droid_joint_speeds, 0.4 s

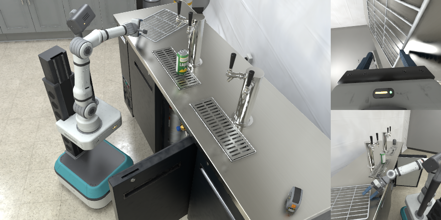R joints -91 3 102 56 22 28, -25 612 1098, -33 84 -43, 15 -41 -90, 79. Torso joints 283. Camera 1256 -775 2192, -42 56 -71, 79 62 2

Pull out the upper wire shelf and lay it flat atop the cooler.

[0.00, 0.00, 0.00, 0.00, 0.00, 0.00, 0.27, 0.000]
